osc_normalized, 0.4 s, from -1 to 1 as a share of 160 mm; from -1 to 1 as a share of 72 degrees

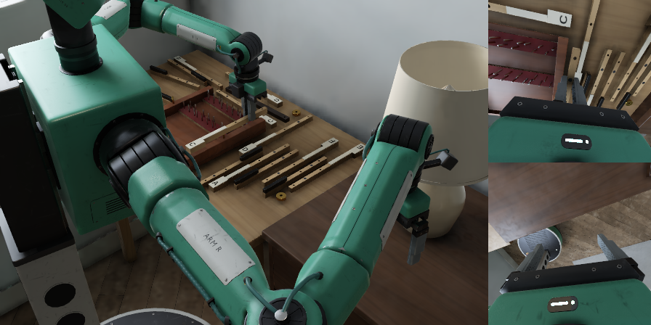R 416 -479 1058, 0 0 -100, 0 -100 0, 110. L 528 237 883, 0 0 -100, 17 -99 0, 11. Base. Camera -146 -1037 1824, 36 71 -61, 87 -49 -5

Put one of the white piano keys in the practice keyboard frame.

[-0.003, 0.004, 0.003, 0.000, 0.000, 0.000, -1.00, -0.098, 0.534, -0.066, 0.000, 0.000, 0.000, 1.00, 0.000, 0.000, 0.000]
